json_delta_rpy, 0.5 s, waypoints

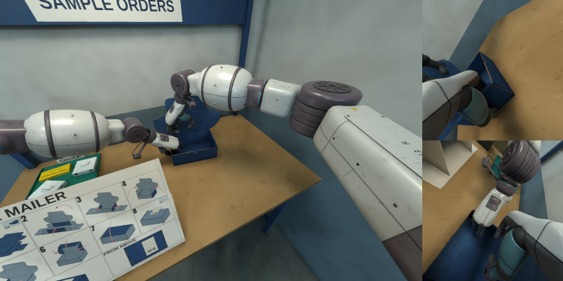R 804 170 144, 30 -29 -91, -20 91 -35, 24, tips 24 27 134, 25 89 135, 8 54 92. L 746 238 29, 32 11 -94, -31 95 0, 3, tips 21 -48 151, 29 -71 153, 6 -72 152. Base. Head 3 40. Camera 225 4 567, 77 4 -64, 5 -100 0

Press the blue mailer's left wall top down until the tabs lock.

{"right": {"position": {"x": 4.0, "y": 29.9, "z": -11.8}, "rotation": {"roll": -6.6, "pitch": -1.6, "yaw": 0.7}, "grip": 0.23, "thumb": {"thumb_x": -0.3, "thumb_y": -1.7, "thumb_z": -0.8}, "index": {"index_x": -0.3, "index_y": 2.0, "index_z": 0.5}, "middle": {"middle_x": 0.0, "middle_y": 0.0, "middle_z": 0.4}}, "left": {"position": {"x": 0.7, "y": 0.7, "z": -1.5}, "rotation": {"roll": -0.3, "pitch": 0.0, "yaw": 0.1}, "grip": 0.00, "thumb": {"thumb_x": 3.6, "thumb_y": -23.8, "thumb_z": -9.8}, "index": {"index_x": 0.4, "index_y": 13.4, "index_z": -5.3}, "middle": {"middle_x": 0.8, "middle_y": 12.9, "middle_z": -7.0}}, "base": {"forward": 0.0, "left": 0.1, "turn_left": 0.0}}
